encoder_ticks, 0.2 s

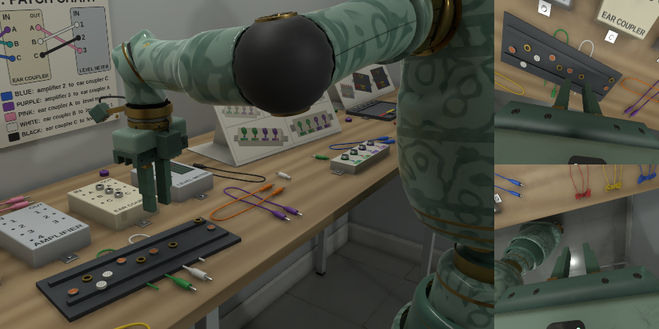R joints 125 100 -104 134 138 -124 63, 308 -414 193, 1 1 -100, 26 -97 -1, 25. L joints 111 114 -109 118 114 -103 57, 264 543 94, -1 -1 -100, 36 -93 0, 22. Torso joints 286. Base. Camera -366 832 405, 76 -55 -35, -59 -81 0
3467,3190,860,3572,3616,637,2764,25,3307,3351,807,3386,3347,881,2699,22,286,0,0,2048

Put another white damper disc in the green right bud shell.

3467,3189,860,3573,3615,637,2764,25,3322,3370,800,3282,3339,887,2599,22,286,0,0,2048
